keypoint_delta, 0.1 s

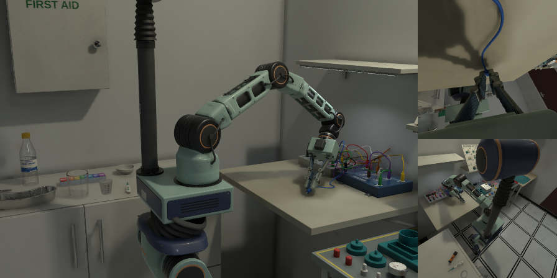R 364 517 1486, -39 72 -57, 81 -3 -59, 10. Base. Camera 555, 0 23 97, 100 0 0

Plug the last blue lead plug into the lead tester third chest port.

R502454493537535529518533538
